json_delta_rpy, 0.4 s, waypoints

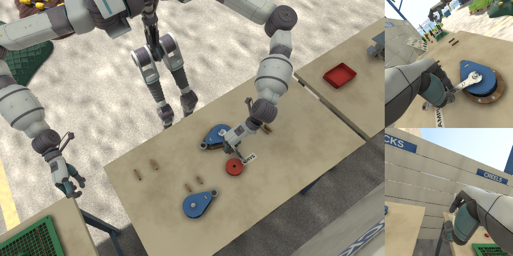R 543 -660 173, 62 17 -77, 77 -32 55, 14, tips 25 34 133, 26 83 135, 9 54 93. L 685 -9 52, 1 -6 -100, 5 100 -6, 12, tips 22 -38 154, 29 -70 155, 5 -71 154. Base. Camera 1106 -381 1227, -45 20 -87, 54 84 -9

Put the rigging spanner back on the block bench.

{"right": {"position": {"x": -0.3, "y": -0.2, "z": 0.1}, "thumb": {"thumb_x": 0.4, "thumb_y": 0.3, "thumb_z": 0.1}, "index": {"index_x": -0.2, "index_y": -0.4, "index_z": -0.1}, "middle": {"middle_x": 0.0, "middle_y": 0.2, "middle_z": -0.8}}, "left": {"position": {"x": 0.6, "y": 4.8, "z": 0.7}, "rotation": {"roll": 0.0, "pitch": 0.4, "yaw": 3.2}, "grip": 0.00, "thumb": {"thumb_x": 2.3, "thumb_y": -25.1, "thumb_z": -8.0}, "index": {"index_x": 0.0, "index_y": 17.2, "index_z": -6.9}, "middle": {"middle_x": 0.5, "middle_y": 5.7, "middle_z": -2.6}}, "base": {"forward": 0.1, "left": 0.0, "turn_left": 0.0}}
